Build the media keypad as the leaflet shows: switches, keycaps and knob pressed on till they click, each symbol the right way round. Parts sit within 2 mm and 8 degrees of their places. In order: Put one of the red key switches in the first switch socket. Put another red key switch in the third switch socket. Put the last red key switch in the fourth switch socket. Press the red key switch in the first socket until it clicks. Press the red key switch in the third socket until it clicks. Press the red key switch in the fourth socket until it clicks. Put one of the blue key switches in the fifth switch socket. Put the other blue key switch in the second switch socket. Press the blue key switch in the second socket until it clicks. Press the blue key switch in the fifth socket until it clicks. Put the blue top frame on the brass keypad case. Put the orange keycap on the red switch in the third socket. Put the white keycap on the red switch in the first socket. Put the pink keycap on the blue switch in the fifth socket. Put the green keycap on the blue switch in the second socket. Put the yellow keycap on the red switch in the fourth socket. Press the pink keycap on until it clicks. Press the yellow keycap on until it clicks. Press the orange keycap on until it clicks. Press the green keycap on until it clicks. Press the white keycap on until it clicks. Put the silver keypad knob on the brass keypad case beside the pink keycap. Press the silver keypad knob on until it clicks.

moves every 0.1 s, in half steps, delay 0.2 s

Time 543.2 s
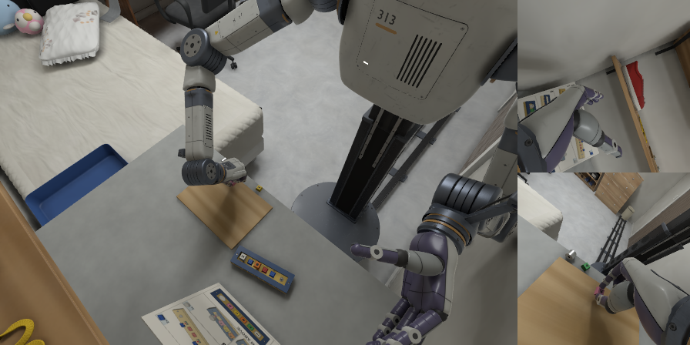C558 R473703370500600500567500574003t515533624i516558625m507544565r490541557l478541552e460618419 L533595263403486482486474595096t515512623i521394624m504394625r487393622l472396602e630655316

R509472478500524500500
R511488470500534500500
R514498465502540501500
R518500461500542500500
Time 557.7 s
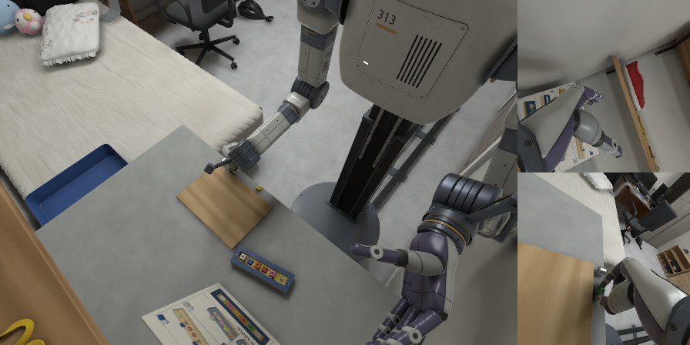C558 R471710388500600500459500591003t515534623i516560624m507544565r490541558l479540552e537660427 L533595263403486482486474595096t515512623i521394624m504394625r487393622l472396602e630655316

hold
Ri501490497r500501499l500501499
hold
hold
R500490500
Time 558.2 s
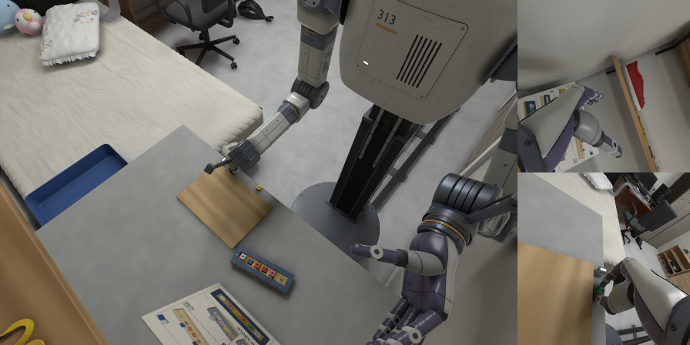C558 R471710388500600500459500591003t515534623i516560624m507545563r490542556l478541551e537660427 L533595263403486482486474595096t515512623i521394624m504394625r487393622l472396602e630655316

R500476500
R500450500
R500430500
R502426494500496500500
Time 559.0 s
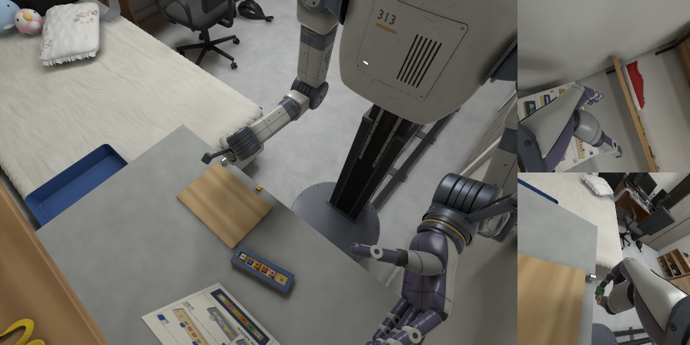C558 R472695386500600500455500589003t515534623i516560624m507545563r490542556l478541551e536660427 L533595263403486482486474595096t515512623i521394624m504394625r487393622l472396602e630655316

R511500447502458501500
R512502445500456500500
R512502445498458499500
R512500445498458499500
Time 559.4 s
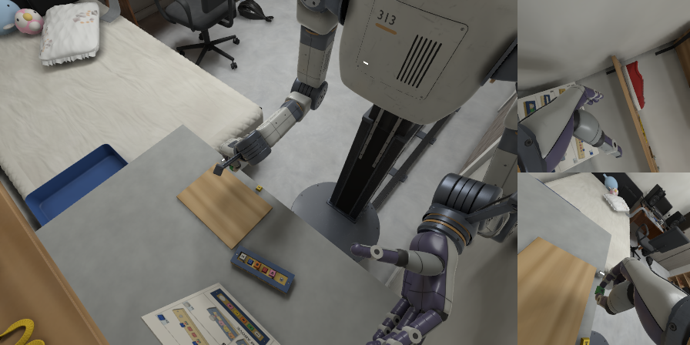C558 R474694377500600501434499575003t515534623i516560624m507545563r490542556l478541551e536660426 L533595263403486482486474595096t515512623i521394624m504394625r487393622l472396602e630655316

R510500445500458500500
R510500445500456500500e475498507
R512500445500456500500e474498505
R512500445498458499500e476498505
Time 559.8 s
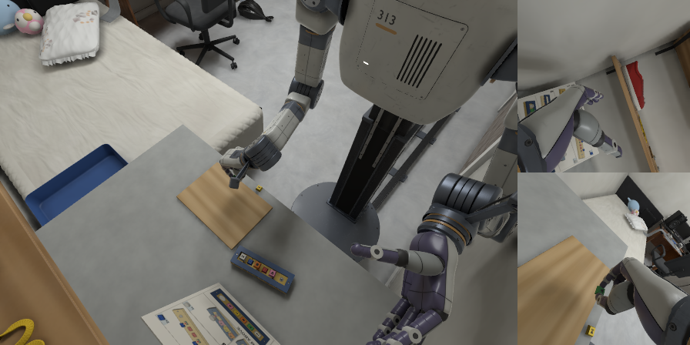C558 R476694367500600501416500555003t515534623i516560624m507545563r490542556l478541551e533660427 L533595263403486482486474595096t515512623i521394624m504394625r487393622l472396602e630655316

R512500445498458499500t502510497r500501500
R512498445498458499500
R511500447500458500500
R511500447500458500500
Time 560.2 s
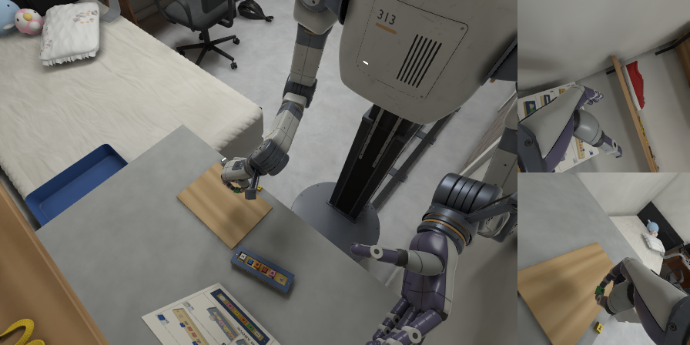C558 R478694356500600500404500529003t516534623i516560624m507545563r490543556l478541551e529660427 L533595263403486482486474595096t515512623i521394624m504394625r487393622l472396602e630655316

R512500445500458500500e457496498
R512500445498456499500e452494499
R512500445498456499500e456494495
R512500445498458499500e467494490
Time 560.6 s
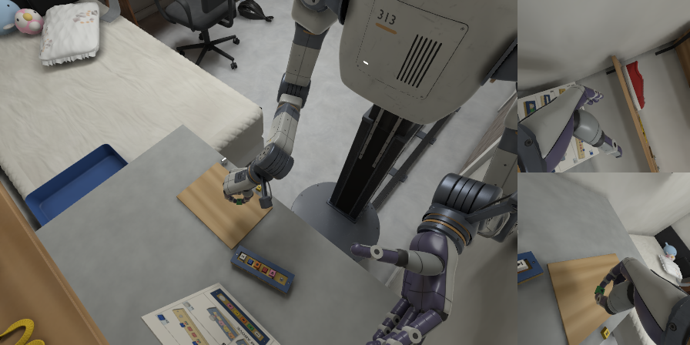C558 R480694346500600501400500502003t516534623i516560624m507545563r490543556l478541551e524659426 L533595263403486482486474595096t515512623i521394624m504394625r487393622l472396602e630655316

R512500445500458500500
R512500445500458500500
R511500447500458500500
R512498445498458499500
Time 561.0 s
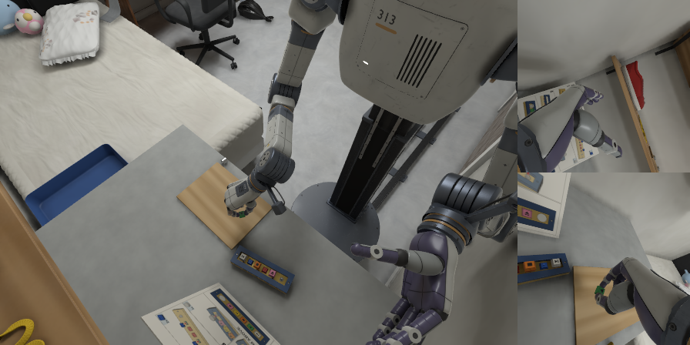C558 R482694335499600501403500474003t516534623i516560624m507545563r490543556l478541551e516658425 L533595263403486482486474595096t515512623i521394624m504394625r487393622l472396602e630655316

R511500447498458499500
R512500445498456499500
R512500445500456500500
R510500445500458500500
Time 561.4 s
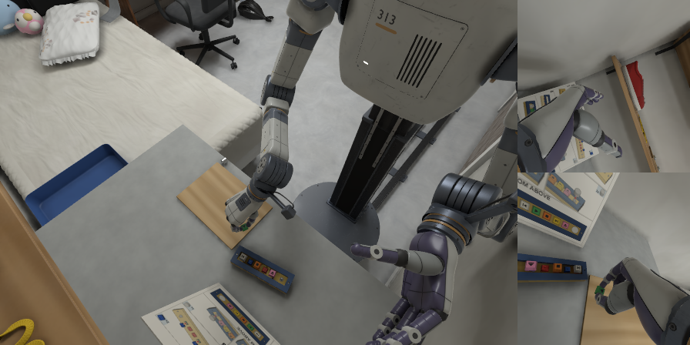C558 R485694325500600500414500449003t516534623i516560624m507545563r490543556l478541551e511657421 L533595263403486482486474595096t515512623i521394624m504394625r487393622l472396602e630655316

R510500445500458500500
R512502445498458499500
R511506447498460499500
R510514453498464499500
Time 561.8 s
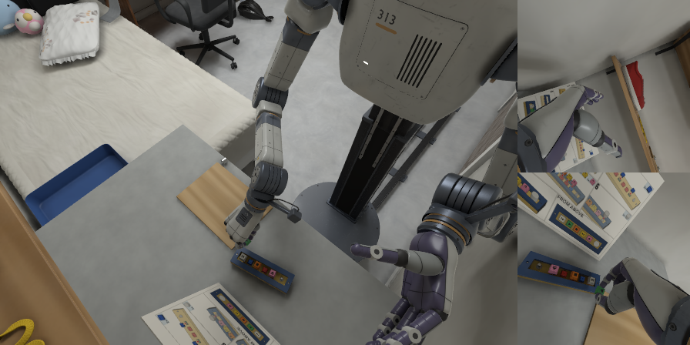C558 R486694315499600500432500427003t516534623i516560624m507545563r490543556l478541551e504655416 L533595263403486482486474595096t515512623i521394624m504394625r487393622l472396602e630655316

R509520463501470498500
R505518474501480498500
R504510487500488500500
R502504494
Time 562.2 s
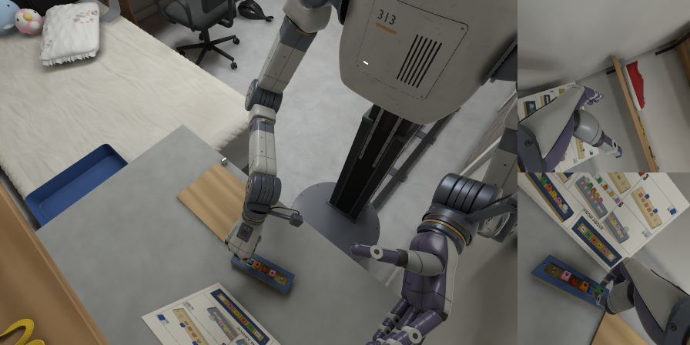C558 R488697306500600500450500414003t516534623i516560624m507545563r490543556l478541551e499653411 L533595263403486482486474595096t515512623i521394624m504394625r487393622l472396602e630655316

hold
R500500500498500499500
hold
hold
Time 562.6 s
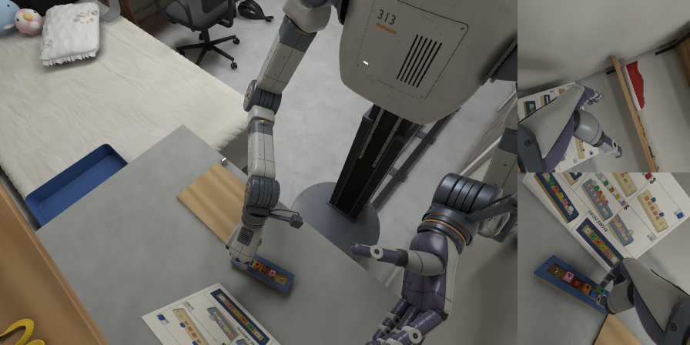C558 R489698305499600500453500412003t516534623i516560624m507545563r490543556l478541551e499652410 L533595263403486482486474595096t515512623i521394624m504394625r487393622l472396602e630655316

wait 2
R500506500
R500514500
R500524500500502500500
R500528500e501500496
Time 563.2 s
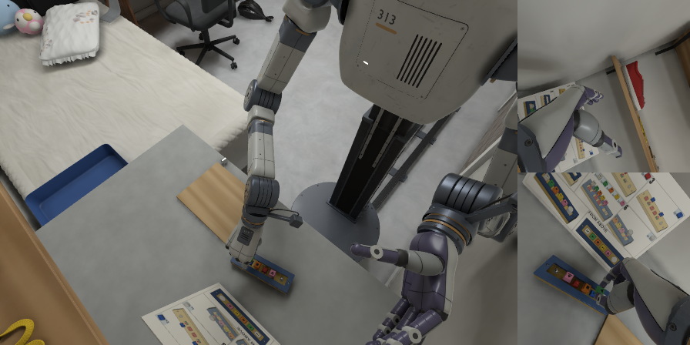C558 R489698305500600499453499412003t516534623i516560624m507545563r490543556l478541551e499652410 L533595263403486482486474595096t515512623i521394624m504394625r487393622l472396602e630655316

R501526498
R498520499
R500512500
R500508500
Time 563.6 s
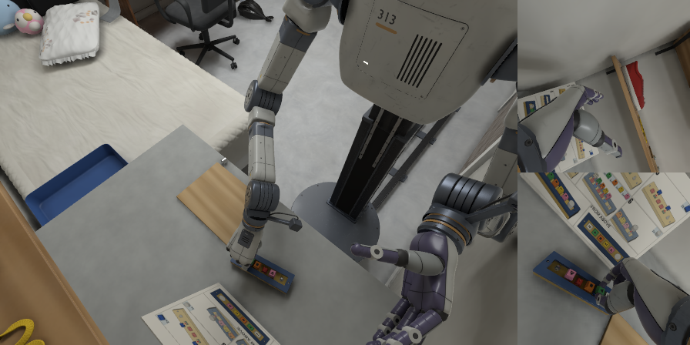C558 R488703305500600500452499412003t516534623i516560624m507545563r490543556l478541551e499652410 L533595263403486482486474595096t515512623i521394624m504394625r487393622l472396602e630655316

hold
hold
hold
hold
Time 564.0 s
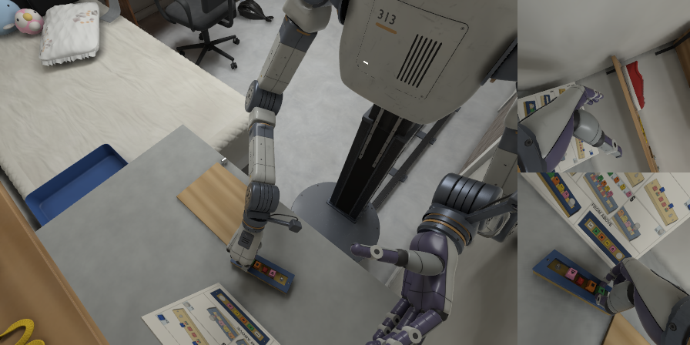C558 R488704305500600499452499412003t516534623i516560624m507545563r490543556l478541551e499653410 L533595263403486482486474595096t515512623i521394624m504394625r487393622l472396602e630655316

Rt500510498i501490497
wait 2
Rt501511497i502488496
hold
Rt501505498i501494498
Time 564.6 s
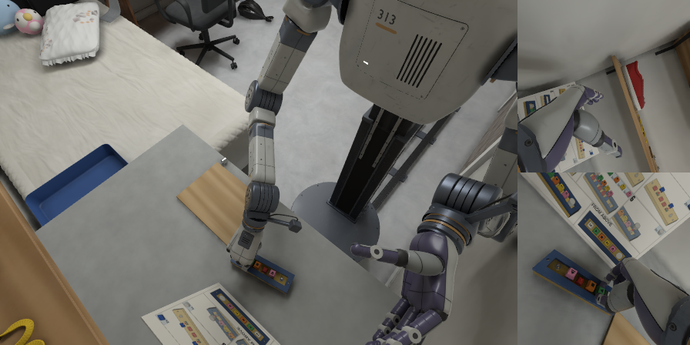C558 R488705305500600499452499412003t515534624i516560624m507545563r490543556l478541551e500653410 L533595263403486482486474595096t515512623i521394624m504394625r487393622l472396602e630655316

Rt500499500i500501500
Rt500498500i500502500
Rt500498500i500502500
R500494500
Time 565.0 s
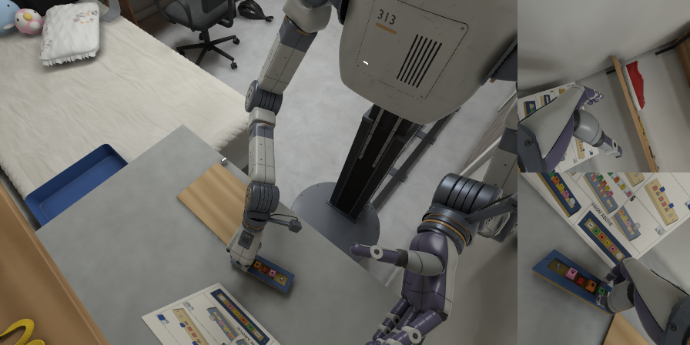C558 R488705305500600499452499412005t515533624i516562624m507545563r490543556l478541551e500653410 L533595263403486482486474595096t515512623i521394624m504394625r487393622l472396602e630655316

R500484500
R499468502t500493500i500504500m500499504r500498502l500499502
R501450504500502500500i500505501m499499506r500499504l501498505
R500448513500510500500m499500506r500497505l500499504
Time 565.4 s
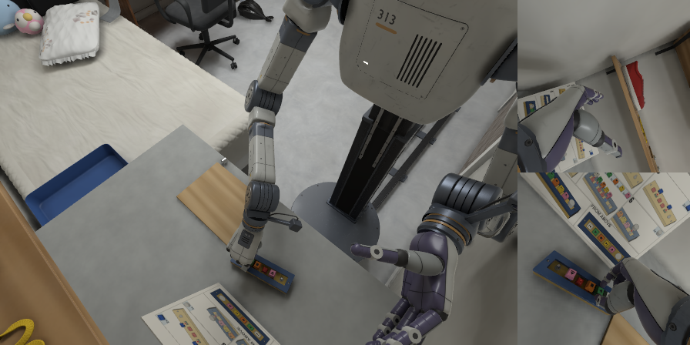C558 R489703305500600499452499412007t515531624i516563624m507545563r490543556l478541551e499652410 L533595263403486482486474595096t515512623i521394624m504394625r487393622l472396602e630655316

R503462524500520500500i500503501m499500506r500499506
R503482538502530501500i499502500m500500505l500500502
R505492547502536501500t500499501m500499503r500501503
R505498554500540500500m500500502r500500502
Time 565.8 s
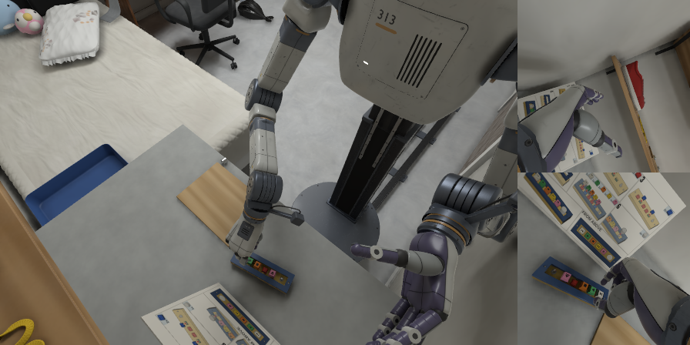C558 R489695308500600499445499417016t515525624i516569626m506544571r490540563l478540555e499653412 L533595263403486482486474595096t515512623i521394624m504394625r487393622l472396602e630655316

R507500556500540500500r500500502l500500502
R507500556500540500500
R507500554500540500500e536512525
R507500556500542500500l501500501e537510523
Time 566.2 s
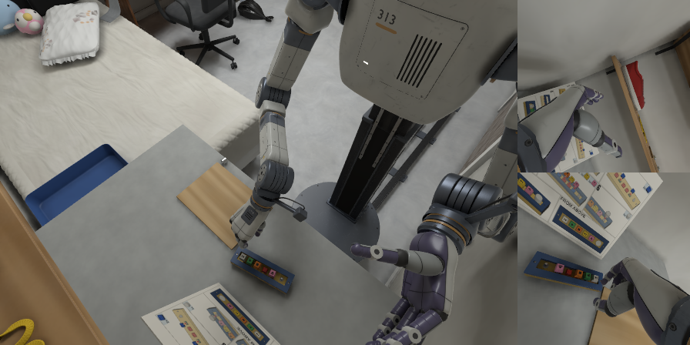C558 R490694318500600499426499433017t515524625i515570625m506543574r490540566l478540558e507656417 L533595263403486482486474595096t515512623i521394624m504394625r487393622l472396602e630655316

R507502556502542501500
R505500556502542501500
R507500554502542501500l500499501
R505500554500540500500
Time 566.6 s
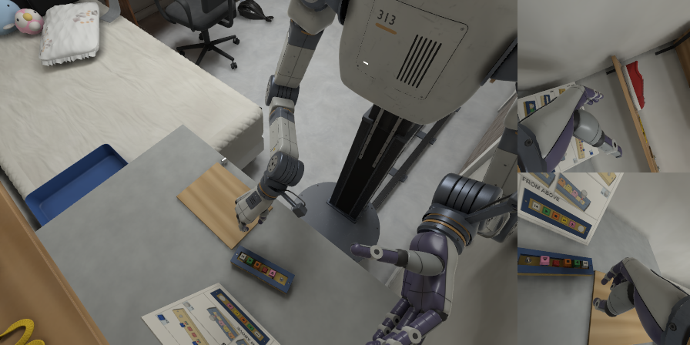C558 R491694329500600499410500456017t515524625i515570625m506543574r490541566l479540559e514658423 L533595263403486482486474595096t515512623i521394624m504394625r487393622l472396602e630655316

R507502554500542500500e530504519
R505502556500540500500e511500520
R507500556502542501500e506498516
R505500556502540501500
